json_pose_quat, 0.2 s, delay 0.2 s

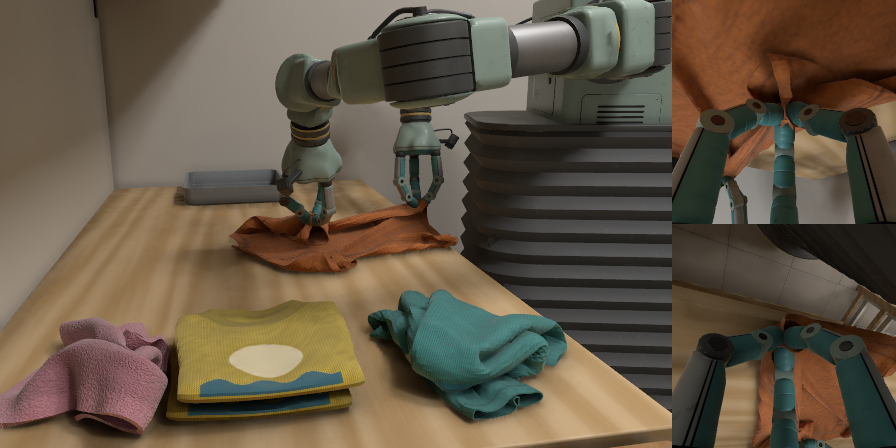R 312 -52 39, -5 18 -98, -9 98 18, 2, tips 0 -9 145, 7 5 144, -8 5 144. L 491 123 47, 2 -39 -92, 98 17 -5, 2, tips 0 11 144, 7 -4 142, -7 -3 142. Base. Camera 364 1134 289, 9 -97 -24, -100 -9 0
{"right": {"position": [0.312, -0.052, 0.039], "rotation": [0.020, 0.049, -0.995, -0.089], "gripper": 0.002, "thumb": [0.000, -0.009, 0.145], "index": [0.007, 0.005, 0.144], "middle": [-0.008, 0.005, 0.144]}, "left": {"position": [0.491, 0.123, 0.047], "rotation": [0.135, 0.627, 0.753, -0.144], "gripper": 0.002, "thumb": [0.000, 0.011, 0.144], "index": [0.007, -0.004, 0.142], "middle": [-0.007, -0.003, 0.142]}, "base": [0.000, 0.000, 0.000]}

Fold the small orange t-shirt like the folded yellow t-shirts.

{"right": {"position": [0.304, -0.027, 0.054], "rotation": [0.007, 0.049, -0.998, -0.029], "gripper": 0.022, "thumb": [0.000, 0.012, 0.131], "index": [-0.020, -0.011, 0.121], "middle": [0.019, -0.010, 0.122]}, "left": {"position": [0.489, 0.128, 0.046], "rotation": [0.135, 0.627, 0.753, -0.145], "gripper": 0.012, "thumb": [0.000, -0.008, 0.132], "index": [-0.015, 0.008, 0.125], "middle": [0.016, 0.009, 0.125]}}
